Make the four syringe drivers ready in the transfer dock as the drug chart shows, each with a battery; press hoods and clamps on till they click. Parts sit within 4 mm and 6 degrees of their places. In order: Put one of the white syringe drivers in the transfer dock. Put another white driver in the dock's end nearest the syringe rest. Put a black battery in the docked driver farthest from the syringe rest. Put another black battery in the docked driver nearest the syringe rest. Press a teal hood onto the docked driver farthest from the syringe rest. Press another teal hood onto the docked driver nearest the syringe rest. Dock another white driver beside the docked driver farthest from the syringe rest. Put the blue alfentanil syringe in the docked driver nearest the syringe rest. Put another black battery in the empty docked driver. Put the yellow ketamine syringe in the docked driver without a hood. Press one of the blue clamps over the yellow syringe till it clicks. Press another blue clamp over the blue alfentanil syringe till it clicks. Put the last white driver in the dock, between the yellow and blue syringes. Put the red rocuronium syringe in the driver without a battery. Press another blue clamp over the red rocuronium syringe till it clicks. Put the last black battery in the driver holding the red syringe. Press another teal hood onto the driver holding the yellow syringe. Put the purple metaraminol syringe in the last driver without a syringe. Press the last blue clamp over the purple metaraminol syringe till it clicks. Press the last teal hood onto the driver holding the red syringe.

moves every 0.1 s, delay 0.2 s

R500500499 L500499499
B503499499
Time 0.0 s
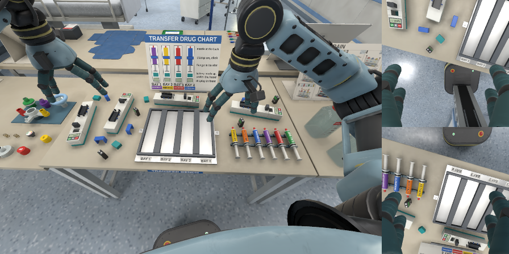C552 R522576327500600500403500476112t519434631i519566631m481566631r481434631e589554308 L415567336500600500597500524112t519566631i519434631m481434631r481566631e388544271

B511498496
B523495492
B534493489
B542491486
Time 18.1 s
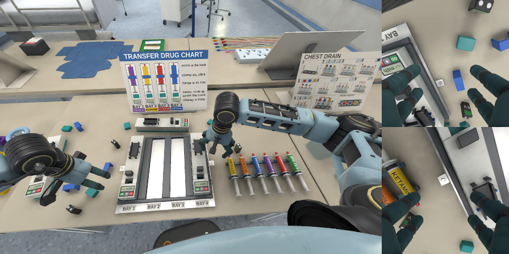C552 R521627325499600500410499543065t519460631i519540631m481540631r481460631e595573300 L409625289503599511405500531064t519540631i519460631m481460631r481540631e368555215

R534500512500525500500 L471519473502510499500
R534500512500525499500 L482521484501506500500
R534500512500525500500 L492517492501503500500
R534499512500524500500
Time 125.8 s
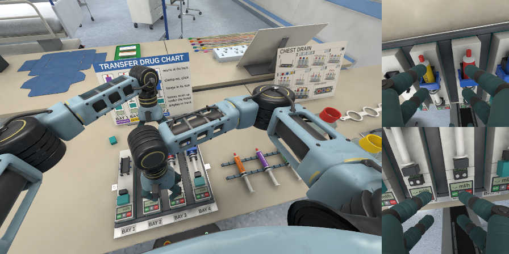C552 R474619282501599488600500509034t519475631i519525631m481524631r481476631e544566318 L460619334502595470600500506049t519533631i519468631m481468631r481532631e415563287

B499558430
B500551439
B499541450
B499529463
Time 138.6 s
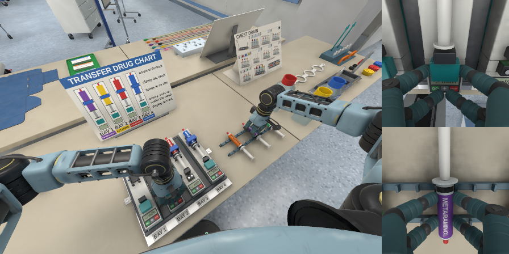C552 R569646359500600500417500445014t519485629i519515630m481515630r481485629e602564295 L479634283508599487583501556031t519522631i519476631m481491627r481508627e400578275

L499496499t500487496i500523492
hold
Lt500488497i500522493m500502499r500498499
hold
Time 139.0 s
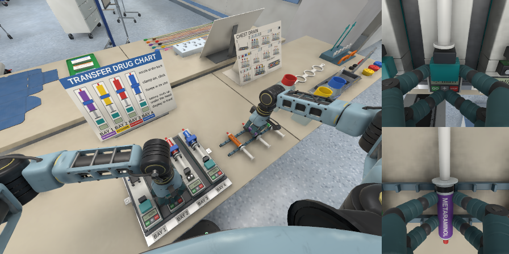C552 R569646359500600500417500445014t519485629i519515630m481515630r481485629e602564295 L479634283508599486583501556030t519522631i519476631m481493626r481506626e399578274

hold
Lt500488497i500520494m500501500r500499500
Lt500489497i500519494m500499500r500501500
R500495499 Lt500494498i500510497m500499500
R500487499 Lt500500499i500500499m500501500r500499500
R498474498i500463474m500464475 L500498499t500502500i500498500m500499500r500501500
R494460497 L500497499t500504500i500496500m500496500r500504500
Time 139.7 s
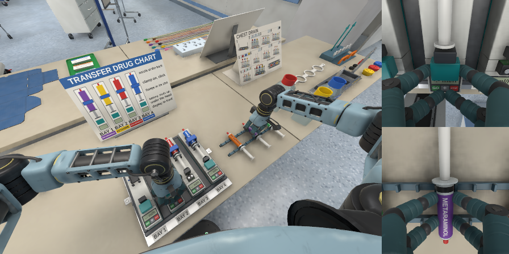C552 R569646359500600500417500445014t519485629i519515630m481515630r481485629e603564294 L479634283508599486583501556031t519523631i519476632m481492627r481507627e399578274

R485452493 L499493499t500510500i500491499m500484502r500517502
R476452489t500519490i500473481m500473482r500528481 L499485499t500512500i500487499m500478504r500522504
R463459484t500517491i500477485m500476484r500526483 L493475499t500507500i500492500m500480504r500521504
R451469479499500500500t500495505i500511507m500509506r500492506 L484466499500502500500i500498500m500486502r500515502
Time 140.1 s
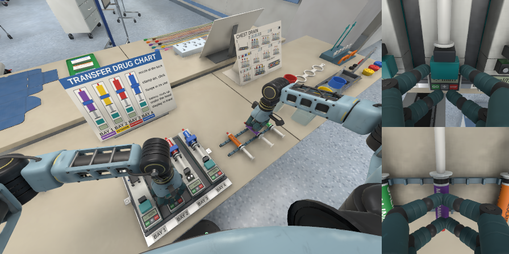C552 R567635358500600501417501445000t519492626i519502624m481504625r481495625e604560293 L479633283508599486583501556044t519530631i519470631m481485628r481515628e399577275

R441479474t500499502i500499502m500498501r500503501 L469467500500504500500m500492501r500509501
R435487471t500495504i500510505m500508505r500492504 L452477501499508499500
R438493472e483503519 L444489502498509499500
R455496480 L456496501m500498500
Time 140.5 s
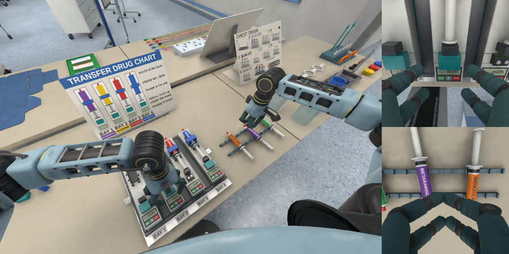C552 R553625352501600500417501444000t519490629i519505628m481507628r481493629e602560295 L473623283508599487584500554054t519535631i519465631m481468631r481533631e393572272

Rm500503501 L474499500499505500500
Rr500499501
hold
hold
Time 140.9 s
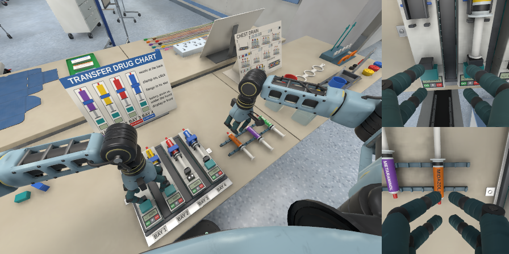C552 R540624346501600500417501445009t519487631i519512631m481513631r481487631e600560299 L461621284508598485588500547053t519535631i519465631m481466631r481534631e386570265

hold
R507501502t500494500i500506500m500506500r500494500 L491500499
R516504506t500488500i500512500m500512500r500488500 L481501500500501500500
R530508512m500511500r500489500 L465502501500503500500
